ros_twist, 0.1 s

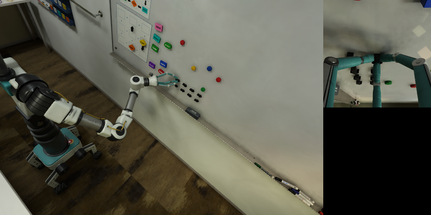R 783 -510 1027, 77 -64 5, -32 -31 90, 10, tips 0 -12 199, 10 7 199, -9 5 199. Base. Camera -44 -821 1819, 56 24 -79, 60 -78 19

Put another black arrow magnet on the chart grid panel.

twist: {linear: {x: -0.053, y: -0.005, z: 0.001}, angular: {x: 0.00, y: 0.00, z: 0.00}}
gripper: {position: 0.000}
thumb: {thumb_x: 0.000, thumb_y: 0.000, thumb_z: 0.000}
index: {index_x: 0.000, index_y: 0.000, index_z: 0.000}
middle: {middle_x: 0.000, middle_y: 0.000, middle_z: 0.000}
cmd_vel: {linear: {x: 0.000, y: 0.000}, angular: {z: 0.00}}
